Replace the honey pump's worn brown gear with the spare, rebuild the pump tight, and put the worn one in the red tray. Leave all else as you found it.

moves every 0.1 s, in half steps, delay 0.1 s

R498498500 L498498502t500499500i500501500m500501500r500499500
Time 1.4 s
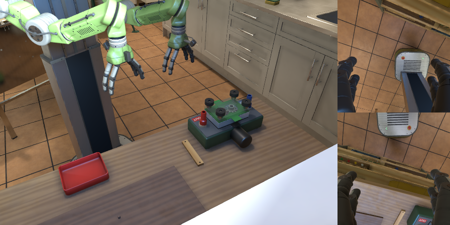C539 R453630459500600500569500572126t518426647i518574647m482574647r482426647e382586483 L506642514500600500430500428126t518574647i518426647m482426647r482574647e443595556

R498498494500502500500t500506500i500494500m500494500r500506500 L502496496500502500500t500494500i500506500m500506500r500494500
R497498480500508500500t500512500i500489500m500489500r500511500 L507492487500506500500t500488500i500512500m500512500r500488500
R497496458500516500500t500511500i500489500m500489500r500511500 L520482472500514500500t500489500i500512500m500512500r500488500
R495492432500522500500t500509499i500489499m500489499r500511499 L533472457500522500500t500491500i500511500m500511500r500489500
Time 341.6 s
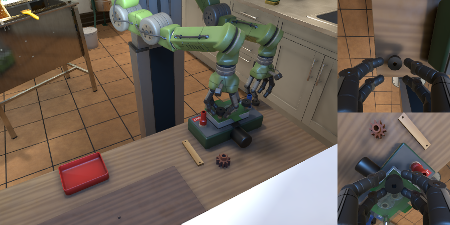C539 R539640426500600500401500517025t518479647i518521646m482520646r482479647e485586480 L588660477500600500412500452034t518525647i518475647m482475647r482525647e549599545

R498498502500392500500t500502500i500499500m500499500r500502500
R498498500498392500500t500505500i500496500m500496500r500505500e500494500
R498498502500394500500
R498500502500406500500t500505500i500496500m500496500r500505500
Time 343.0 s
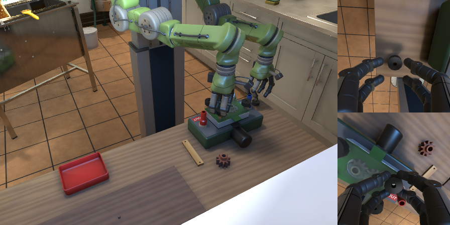C539 R539640426500600500455500411010t518488646i518514646m482512645r482487646e485583480 L588660477500600500412500452034t518525647i518475647m482475647r482525647e549599545

Rr500511496 L498500500
Rt500506498i500491496m500493497r500511495
Rm500493497r500512495
R498496502500510500500i500490496m500492497r500513495 L498502502
R498496502500536500500 L498510500
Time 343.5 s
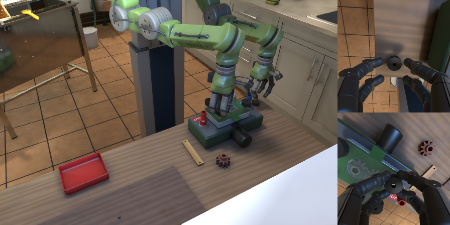C539 R539640426500600500454500411008t518488646i518513645m482512645r482487646e485583480 L588660477500600500412500452034t518525647i518475647m482475647r482525647e549599545

R498496500498562500500r500512495 L496520500
R498498500498586498500 L496530502
R498496502500602498500i500492497 L498534502
R498496500500608500500 L498530502
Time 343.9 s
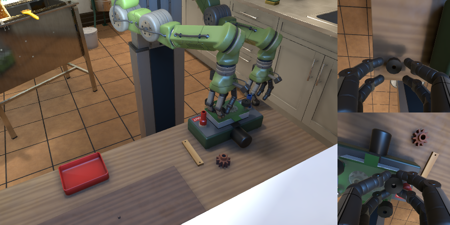C539 R539640426500600500416500445008t519488646i518512645m482512645r482488646e485586480 L587666477500600500412500452034t518525647i518475647m482475647r482525647e549601544

R498498500500608500500 L498518500t500495500i500505500m500505500r500495500
R498498502500608498500 L498508502t500489500i500511500m500511500r500490500
R498498502500608498500 Lt500497499i500504499m500504499r500497499
R498498502500608500500 Lt500494498i500510497m500509497r500491497
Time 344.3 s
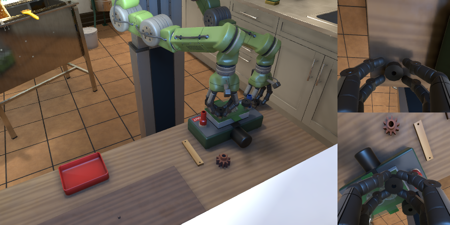C539 R539640426501600500403501523008t519489646i518512645m482512645r482488646e485591480 L587669477500600500412500452021t518518647i518481647m482481647r482519647e549602544

R498498502500608500500 Lt500496500i500504500m500503500r500497500
R498498502500608500500 Lt500497501m500503501
R498498502500608500500 Lt500498501i500501501m500502501r500498501
R498498502500608500500 Lt500498499i500503499
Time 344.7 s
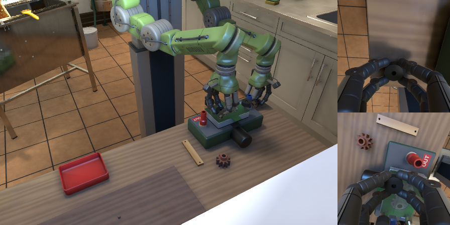C539 R539640426500600500449500586008t519489646i518512645m482512645r482488646e486595479 L587669477500600500412500452013t518515647i518485647m482485647r482516646e549602545

R498498502500608500500 Lt500494498i500509497m500508497r500492497
R498498502500608500500 Lt500491496i500513495m500512495r500488495
R498498502500608498500 Li500513495m500512495r500488495
R498498502500608498500 Li500511495
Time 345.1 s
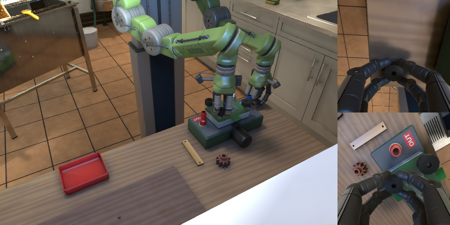C539 R539640426500600500527500596008t519489646i518512645m482512645r482488646e486599478 L587669477500600500412500452008t518512646i518488646m482488645r482513645e549602545

R498498502500608500500 Lm500510496
R498498502500608500500e504504496
R498498502500608500500
R498498502500608500500e504502498
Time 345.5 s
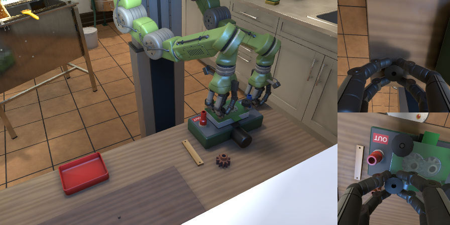C539 R539640426500600500589500547008t519489646i518512645m482512645r482488646e487601478 L587669477500600500412500452007t518512645i518489645m482488645r482513645e549602545

R498498502500608498500e502500500
R498498502500608498500e500496500 L498498500e502508498
R498498502500608500500
R498498500500608500500e504502498
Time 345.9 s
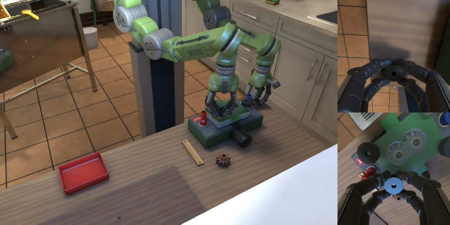C539 R539640426500600500595500468008t519489646i518512645m482512645r482488646e487601478 L587670477500600500412500452007t518512645i518489645m482488645r482513645e549603545

R498498500498608500500e502498500
R498498502498608500500
R498498502500602498500t500503499i500495498m500495498r500506498e504508498
R498498500500584498500t500501500i500499500m500499500r500501500
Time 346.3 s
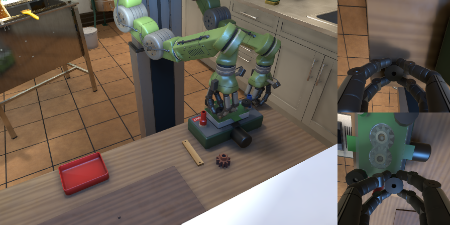C539 R539640426500600500543500410007t519489646i518512645m482512645r482488646e487602478 L587669477500600500412500452007t518512645i518489645m482488645r482513645e549602544

R498498500500560500500t500499500i500501500m500501500r500499500
R498498502500530500500t500498500i500502500m500502500r500499500
Rt500498500i500502500m500502500r500498500
Rt500497500i500503500m500503500r500498500
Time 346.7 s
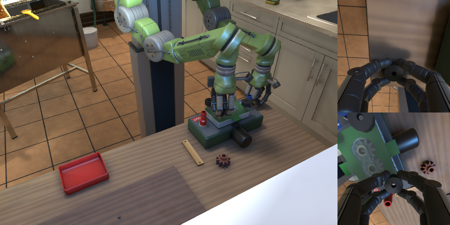C539 R539640426500600500508500400011t519487646i518514646m482514645r482486646e488603477 L587669477500600500412500452007t518512645i518489645m482488645r482513645e549602544

R498498500500500500500t500494500i500506500m500506500r500493500
R498498502500496500500t500494500i500507501m500507501
R498498502500474500500i500504501m500504501
R498498502500446500500m500502501
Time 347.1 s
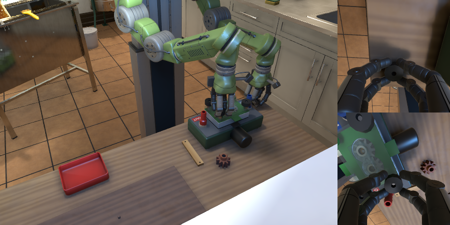C539 R539640426500600500511500401023t519481646i518520646m482520646r482481646e488603477 L587669477500600500412500452007t518512645i518489645m482488645r482513645e549602544

R498500502500420500500
R498500502500402500500
R498498500500394500500
R498498500500392500500
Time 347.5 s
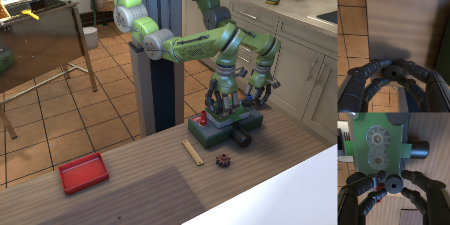C539 R539640426500600500568500426025t519480646i518521647m482521647r482479646e487600478 L587669477500600500412500452007t518512645i518489645m482488645r482513645e549602544

R498498502500392500500
R498498502500392500500
R498498502500392500500
R498498500500392500500
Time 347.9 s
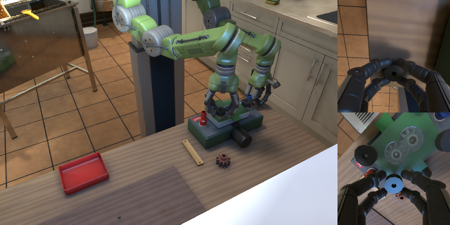C539 R539640426500600500600500498025t519480646i518521647m482521647r482479646e486597479 L587669477500600500412500452007t518512645i518489645m482488645r482513645e549602544

R498498502500392500500
R498498502498392500500
R498498502498392500500
R498498502500394502500
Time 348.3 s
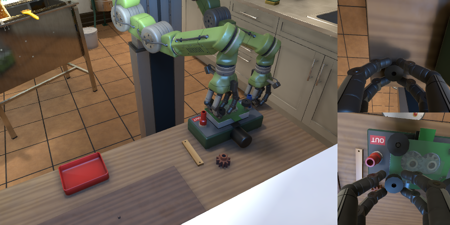C539 R539640426500600499570500571025t519480646i518521647m482521647r482479646e485594479 L587669477500600500412500452007t518512645i518489645m482488645r482513645e549602544

R500498500500392502500
R498498500500392500500
R498498502500392500500
R498498502500392500500
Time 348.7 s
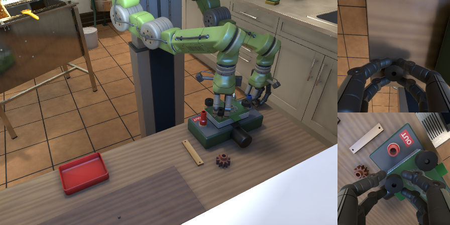C539 R539640426500600500497500600025t519480646i518521647m482521647r482479646e485590480 L587669477500600500412500452007t518512645i518489645m482488645r482513645e549602544

R498498502500394500500
R498498500500394500500
R498498502500392500500
R498498502500392500500
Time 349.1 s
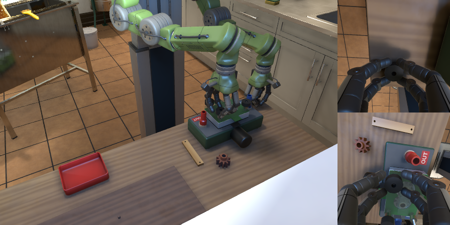C539 R539640426500600500426500567025t519480646i518521647m482521647r482479646e485586480 L587669477500600500412500452007t518512645i518489645m482488645r482513645e549602544

R498498502500392500500
R498500502500392500500
R498500500498392500500e500498500
R498498502500392500500t500501500i500497500m500497500r500502500
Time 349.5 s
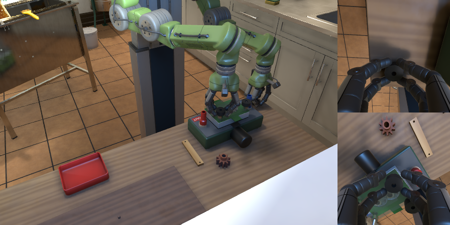C539 R539640426500600500400500492025t519480646i518521647m482521647r482479646e485584480 L587669477500600500412500452007t518512645i518489645m482488645r482513645e549603544

R498498502500392500500t500504500i500495500m500495500r500504500e500500498
R498496500500396500500i500495500m500495500r500504500
R498500502500410500500t500504500i500495500m500495500r500504500
R498498502500430500500t500504500i500496500m500496500r500504500
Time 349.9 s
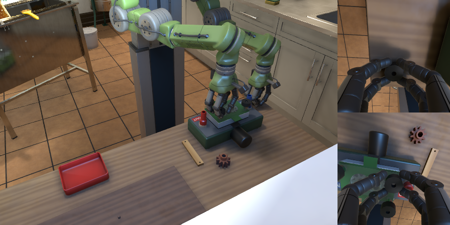C539 R539640426500600500435500424017t519483646i518516647m482516647r482483646e485583480 L587669477500600500412500452007t518512645i518489645m482488645r482513645e549603545

R498500502500462500500t500500501i500498500m500499500r500501500
R498498502500488500500t500502499i500493498m500494498r500505498 Lt500493497m500509497
R498498502500498500500t500504498i500490496m500492497r500509497
Rt500503499i500492497m500494498r500506498
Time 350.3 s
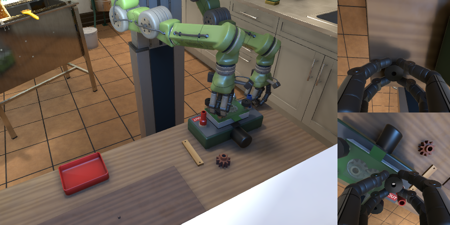C539 R539640426500600500455500411013t519485646i518514647m482513646r482485646e484582480 L587669477500600500412500452007t518512645i518489645m482488645r482513645e549603545

R498498502500504500500t500503498i500491496m500494497r500507497
R498498502500528500500t500503499
R498498502500554500500t500504498i500490496m500493497r500508497
R500498502498580500500t500504499i500491497
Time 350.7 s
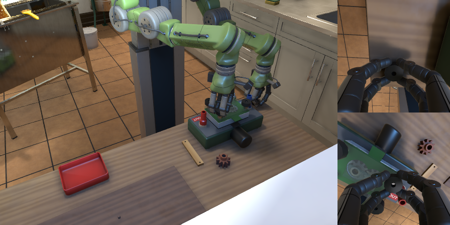C539 R539640426500600500443500418010t519487645i518513646m482511645r482486645e485583480 L587669477500600500412500452007t519512645i518489645m482488646r482513645e549603545

R500498502498598498500
R498498502500606498500i500491497m500493498r500508498
R498498500500608498500t499504499i500489496m500491497r500510497
R500498502500608500500t499506498i500488495r500511496
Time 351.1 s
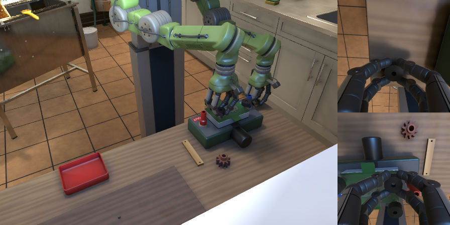C539 R539640426500600500403500477009t519487645i518512646m482510645r482486646e485587480 L587669477500600500412500452007t519512645i518489645m482488646r482513645e549603545

R500498502500608500500m500490496r500512496
R500498500500608500500
R498498500500608500500
R498498500498608500500
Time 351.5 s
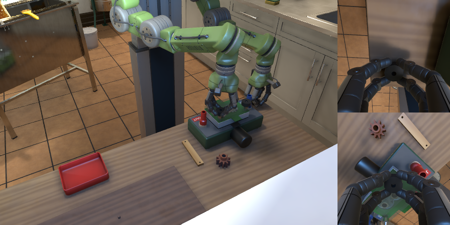C539 R539640426500600500416500554008t519488645i518512646m482510645r482487646e485591479 L587669477500600500412500452007t519512645i518489645m482488646r482513645e549603544

R498498500498608500500r500511495
R498498500500608498500
R498498500500608498500
R498498500500608500500
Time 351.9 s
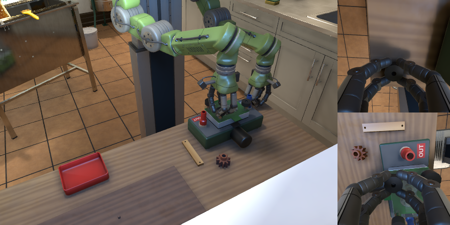C539 R539640426501600500481500598008t519488645i518512646m482510645r482487646e486596479 L587669477500600500412500452007t519512645i518489645m482488646r482513645e549603544

R498498500500608500500
R498498500500608500500
R496498500500608500500
R496498500500608500500
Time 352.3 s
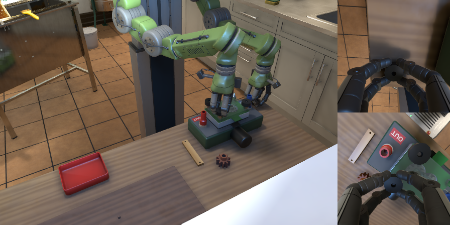C539 R540640426500600500558500581008t519488645i518512646m482510645r482487646e487600478 L587669477500600500412500452007t519512645i518489645m482488646r482513645e549603545

R496498500500608498500e500506498
R496498500500608498500
R496498502500608500500e502502498
R496498502500608500500e504498500
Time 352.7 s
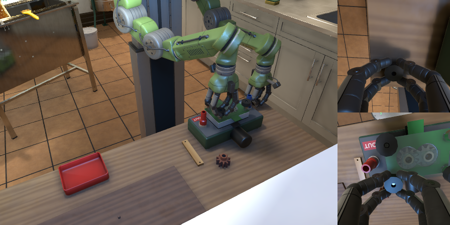C539 R540640426500600500599500514008t519488645i518513646m482510645r482487646e487601478 L587669477500600500412500452007t519512645i518489645m482488646r482513645e549603545

R498498502500608500500e502498500
R496498502500608500500e500500498
R496498502500608498500e500500500
R496498502500608498500e502500500
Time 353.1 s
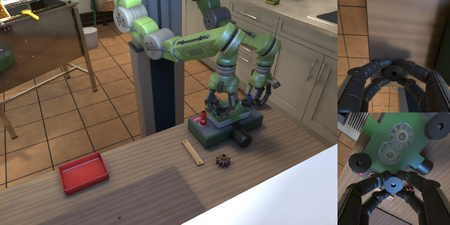C539 R539640426500600500579500438008t519488645i518513646m482510645r482487646e487601478 L587669477500600500412500452007t519512645i518489645m482488646r482513645e549603545

R496498502500606500500t500504498i500491496m500492497r500508497
R498498502500590500500t500501499i500497499m500497499r500503499
R498498502500570500500t500499500i500501500m500501500r500499500e504506498
R498498502500540500500t500499500i500501500r500499500
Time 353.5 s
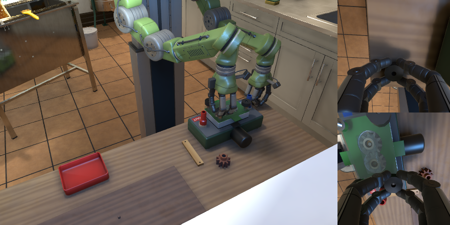C539 R539640425500600500519500402009t519488645i518513646m482511646r482486646e487602477 L587669477500600500412500452007t519512645i518489645m482488646r482513645e549603545

Rt500498500i500502500m500502500r500498500
Rt500498500i500502500m500502500r500498500
Rt500494500i500506500m500507500r500494500
R498498502500498500500t499493501i500507500m500509500r500493500
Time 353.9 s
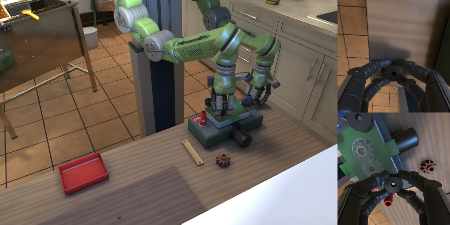C539 R539640426500600500507500400014t519485645i518516647m482513646r482484646e488602477 L587669477500600500412500452007t519512645i518489645m482488646r482513645e549603545

R498498502500478500500i500505500m500508501r500495501
R498500502500452500500t500498501i500502500m500504501r500498501
R498500502500424500500
R498498500500404500500
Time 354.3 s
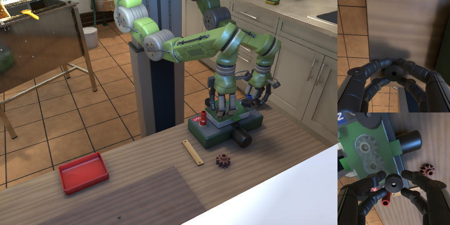C539 R539640426500600500532500405026t518479646i518521647m482521646r482479647e487601478 L587669477500600500412500452007t519512645i518489645m482488646r482513645e549603544

R498498500500394500500
R498498502500392500500
R498498502500392500500
R498500502500392500500
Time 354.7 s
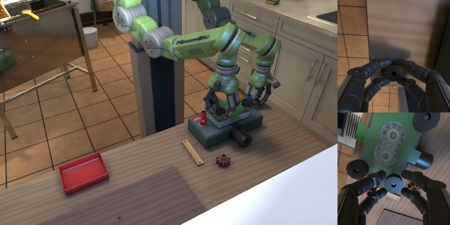C539 R539640426500600500589500455025t519480647i518521647m482521647r482479647e486598478 L587669477500600500412500452007t519512645i518489645m482488646r482513645e549603544

R498498500500392500500
R498498502500392500500
R498498502500392500500 Li501511495m501509496r501490496
R498498502500392500500 Li501511495m501509496r501490496
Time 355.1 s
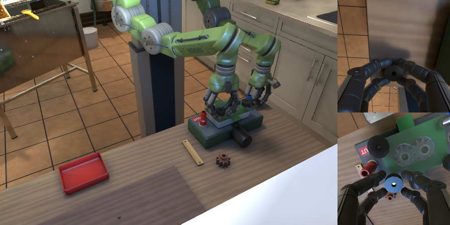C539 R539640426500600500594500534025t519480647i518521647m482521647r482479647e486595479 L587669477500600500412500452007t519512645i518489645m482488646r482513645e549603544

R498498502500392500500 Li501511495m501509496r501490496
R498500500498392500500 Li501510495m501509496r501489496
R498498500498394500500 Li501510495m501509496r501489496
R498498502500392502500 Lt499493497i501510496m501509497r501489496
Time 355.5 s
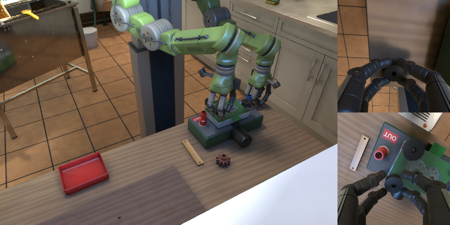C539 R539640426500600500540500592025t519480647i518521647m482521647r482479647e485592480 L587669477500600500412500452007t519512645i518489645m482488645r482513645e549603544

R498498502500392502500 Li501511496m501509496r501489496
R498500502500392500500 Li501511496m501509496r501489496
R498500502500392500500 Li501511496m501509496r501490496
R498498500500392500500 Li501511496m501509496r501490496
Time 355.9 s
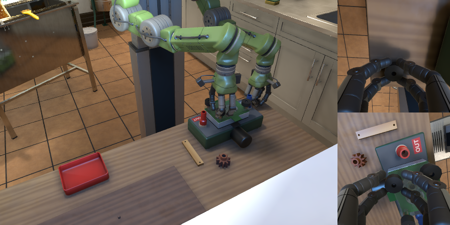C539 R539640426500600500461500592025t519480647i518521647m482521647r482479647e485588480 L587669477500600500412500452007t518512645i518489645m482488645r482513645e549603544

R498498502500392500500 Li501511495m501509496r501490496
R498498502500394500500 Li501511495m501509496r501490496
R498498502500392500500 Li501511495m501509496r501490496
R498498502500392500500 Li501510496m501509497r501490496
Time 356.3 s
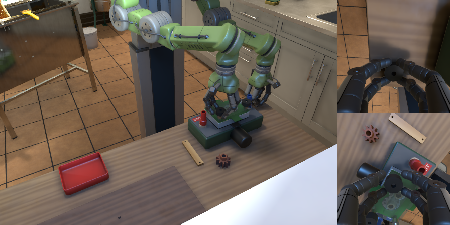C539 R539640426500600500407500536025t519480647i518521647m482521647r482479647e485584480 L587669477500600500412500452007t518512645i518489645m482488645r482513645e549603544

R498500502500392500500e500498500
R498500502500392500500t500501500i500498500m500498500r500502500
R498498500498392500500t500505500i500495500m500495500r500506500e502504500 Li501511496m501510496r501490496e500500498
R498496500500394500500
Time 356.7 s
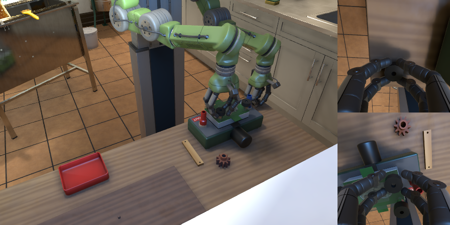C539 R539640426500600500410500457024t519480647i518520647m482520647r482480647e485584480 L587669477500600500412500452007t518512645i518489645m482488646r482513645e549603544

R498500502500406500500t500505500i500495500m500495500r500506500
R500498502500426500500t500501500i500499500m500499500r500502500
R498500502500456500500t500503499i500494498m500494498r500507498
R498498500500482500500t500506497i500490496m500490496r500511495
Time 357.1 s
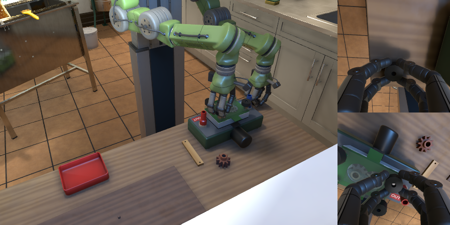C539 R539640426500600500452500412015t519485646i518516647m482516647r482484647e484582480 L587669477500600500412500452007t518512645i518489646m482488646r482513645e549603544

Rt500505499i500492498m500493498r500508497
Rt500505498i500493498m500493498r500507497
Rm500493498r500507498
Rt499505498i500493497m500492497r500508497
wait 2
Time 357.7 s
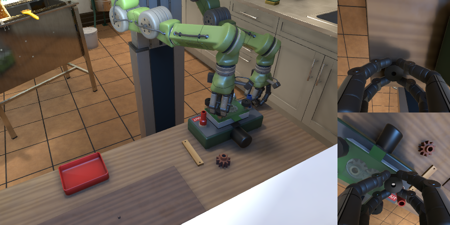C539 R539640426500600500455500410008t519488646i518512645m482512646r482488646e485582480 L587669477500600500412500452007t518512645i518489646m482488646r482513645e549603544

hold
R500496502500528500500
R500496502500558500500
R498496500498582498500
R498496500498598498500t500506498i500492497m500491496r500509496
